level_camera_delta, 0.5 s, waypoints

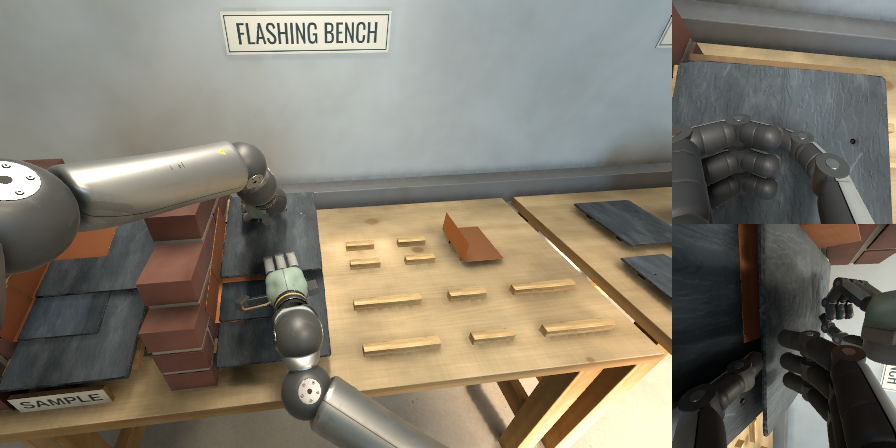R -121 485 518, -27 25 93, -12 -97 22, 14, tips 0 -28 146, 23 4 144, 0 4 144, -23 5 144. L -162 444 680, -7 70 71, 99 -2 11, 0, tips 0 -3 143, 23 -11 108, 0 -11 108, -23 -11 108. Base. Head -10 35. Camera 667, 0 58 81, 100 0 0

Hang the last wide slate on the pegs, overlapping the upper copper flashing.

R508507473500500501501t500507498i500510502m500510502r500509502 L499509502499499500504t500513507i500500501m500500500r500500501 B499500500 E500500
